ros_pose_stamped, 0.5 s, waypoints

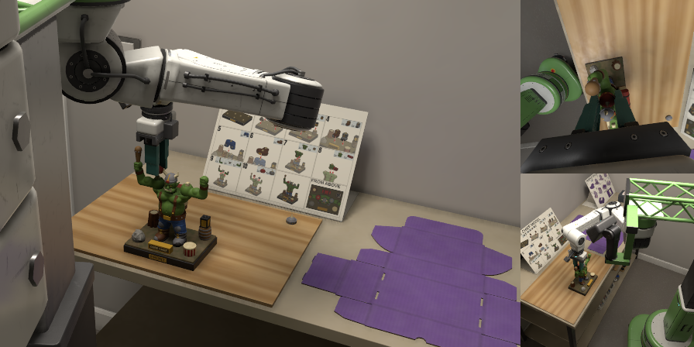R 631 -62 1052, 0 0 -100, 94 -35 0, 28. Base. Camera -626 -253 1651, 90 -3 -43, 0 -100 7
pose: {position: {x: 0.6311, y: -0.0617, z: 1.0516}, orientation: {x: -0.822, y: -0.569, z: 0.000, w: 0.002}}
gripper: {position: 0.0284}
base: {forward: 0.0000, left: 0.0000, turn_left: 0.000}

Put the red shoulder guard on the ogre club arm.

pose: {position: {x: 0.6300, y: -0.0624, z: 1.0410}, orientation: {x: -0.822, y: -0.569, z: 0.004, w: -0.001}}
gripper: {position: 0.0246}
base: {forward: 0.0001, left: -0.0002, turn_left: 0.000}
